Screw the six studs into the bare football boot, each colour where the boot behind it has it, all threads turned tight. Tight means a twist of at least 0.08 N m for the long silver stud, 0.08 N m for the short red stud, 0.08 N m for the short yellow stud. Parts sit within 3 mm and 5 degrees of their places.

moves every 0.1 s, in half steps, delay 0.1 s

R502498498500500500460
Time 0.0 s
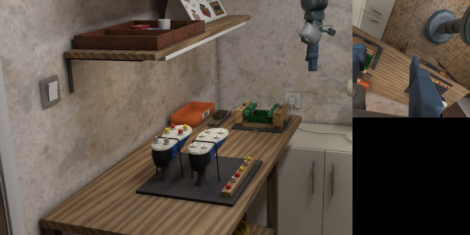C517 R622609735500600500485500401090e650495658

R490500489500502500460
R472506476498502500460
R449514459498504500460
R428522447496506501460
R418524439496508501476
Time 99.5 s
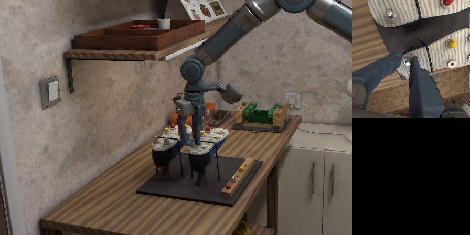C517 R506648655497600506583499556023e583529633

hold
hold
R501500498500508500487
R501500498497518501500
R502500497496538502500
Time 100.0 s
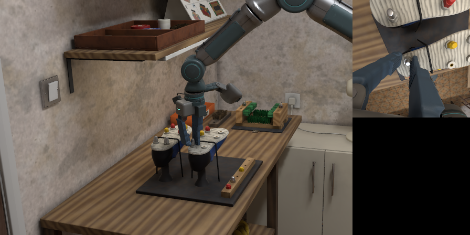C517 R506648655497600507584499554023e583529633

R503500495495564504500
R502500492494590504500
R501500490490610503500
R500500490489618504495
R497500490490618507500
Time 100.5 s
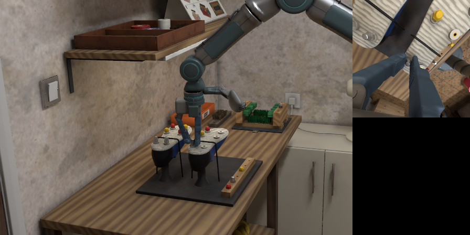C517 R506648653498600503598502481014e583530634

R495500491490618507500
R493500492489618506500
R492500494490620506500
R491500496490620507500
R492500499490618509500
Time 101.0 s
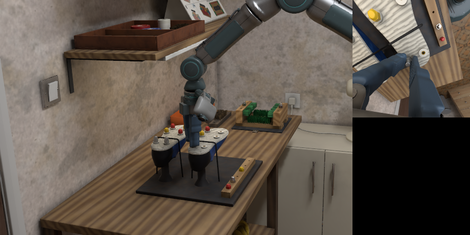C517 R505648652495600498526500403013e583530634

R492500499491618507500
R492500501491618507500
R492500503489618506500
R494500506490618506500
R496500507492620506500
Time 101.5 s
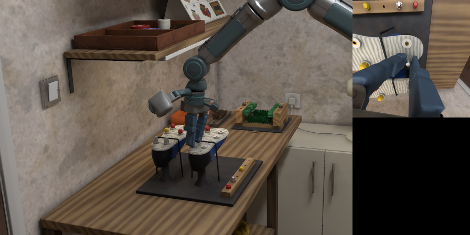C517 R503648652488599499426491434013e584528634

R498500508492620507500
R500500508492618506500
R502502508492618506500
R503502508491620506500
R505502507492620506500
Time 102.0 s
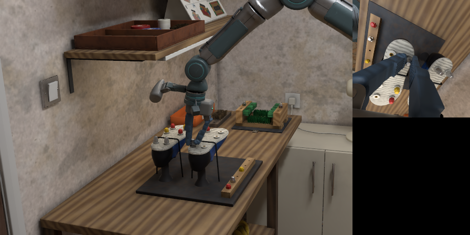C517 R502648654486599505409485538013e585527633

R507502507492618503500
R509502505492618503500
R510502503491610504500
R506502502495570503500
R504502500498526500500
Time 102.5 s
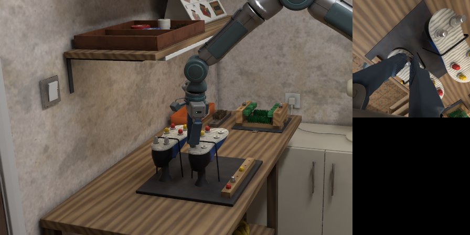C517 R504648656490599510488489599013e584528633

hold
hold
R502500502500500500510
R502498502500498500500
R500494504500484500500
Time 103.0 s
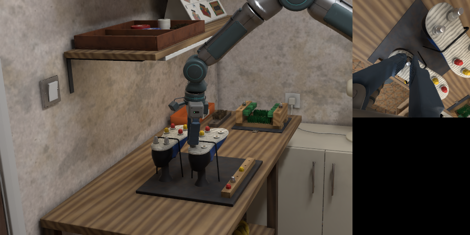C517 R504648656491599510492490599013e584528633

R498490506502464500500
R496486500506430498500
R495484495508400497500
R494488492509386497500
R494494490509384496500
